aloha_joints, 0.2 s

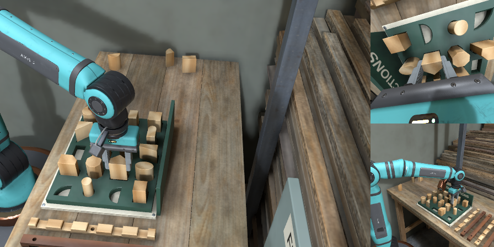R joints 26 -6 110 0 76 -113, 532 -229 74, 0 0 -100, -100 5 0, 43. Camera 695 -863 791, 0 75 -67, 100 3 4
[0.454, -0.111, 1.922, 0.005, 1.331, -1.978, 0.39]

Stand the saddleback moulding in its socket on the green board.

[0.453, -0.109, 1.933, 0.005, 1.317, -1.978, 0.30]
